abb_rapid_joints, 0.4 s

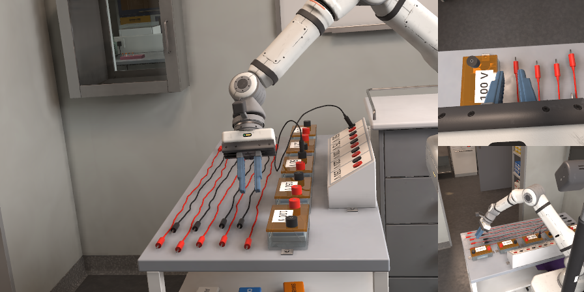R joints -30 43 87 51 46 80, 576 435 116, -6 60 -80, 100 8 -2, 21. Torso joints 518. Camera 351 1624 516, 22 -94 -25, -97 -21 -9
MoveAbsJ [-29.6,43.3,86.9,50.8,45.7,80.1], vmax, fine, tool0;
g_MoveTo 20.7;
Set_torso [518.3];

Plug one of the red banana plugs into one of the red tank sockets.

MoveAbsJ [-29.9,49.1,87.4,61.2,40.5,70.2], vmax, fine, tool0;
